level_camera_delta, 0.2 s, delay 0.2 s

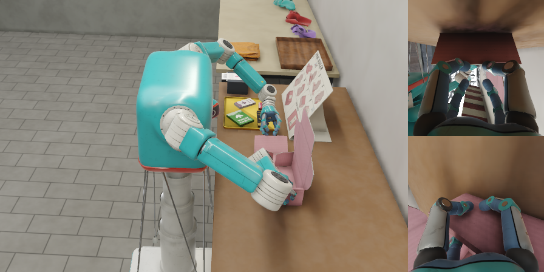R 344 1139 1273, 57 82 2, -60 40 69, 12, tips 0 -14 119, 15 0 119, 0 11 117, -10 0 119. L 318 1095 1649, 1 37 -93, 71 66 26, 34, tips 0 22 122, 21 0 122, 0 -25 124, -25 0 123. Base. Camera 1174, 1 56 83, 100 -2 0

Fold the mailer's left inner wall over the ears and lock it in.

R500504501500501499488t500520486i470500476m500474478r531500472 L499497487499501500537t500519501i535500500m500486500r486500500
